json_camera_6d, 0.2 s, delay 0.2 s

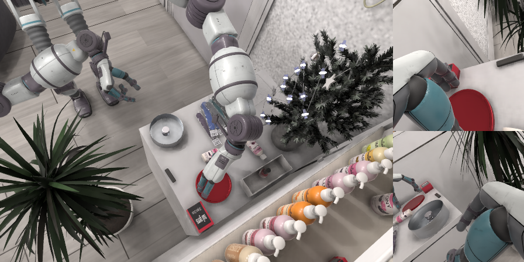R -258 -156 994, 78 42 47, -23 88 -40, 21, tips 21 29 153, 22 87 155, 9 54 93. L 54 167 889, -7 45 89, 52 -74 42, 106, tips 21 7 153, 30 -118 155, 6 -119 154. Camera 932, 11 -39 -91
{"right": {"position": [-0.258, -0.156, 0.994], "rotation": [0.587, -0.204, -0.784, -0.233, 0.884, -0.405], "gripper": 0.021, "thumb": [0.021, 0.029, 0.153], "index": [0.022, 0.087, 0.155], "middle": [0.009, 0.054, 0.093]}, "left": {"position": [0.054, 0.167, 0.889], "rotation": [-0.850, -0.491, 0.189, 0.522, -0.743, 0.418], "gripper": 0.106, "thumb": [0.021, 0.007, 0.153], "index": [0.030, -0.118, 0.155], "middle": [0.006, -0.119, 0.154]}}

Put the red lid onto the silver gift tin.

{"right": {"position": [-0.258, -0.156, 0.994], "rotation": [0.586, -0.204, -0.784, -0.232, 0.885, -0.404], "gripper": 0.021, "thumb": [0.021, 0.029, 0.153], "index": [0.022, 0.087, 0.155], "middle": [0.009, 0.054, 0.093]}, "left": {"position": [0.068, 0.187, 0.889], "rotation": [-0.870, -0.483, 0.100, 0.479, -0.779, 0.406], "gripper": 0.103, "thumb": [0.021, 0.004, 0.153], "index": [0.030, -0.120, 0.155], "middle": [0.006, -0.120, 0.155]}}
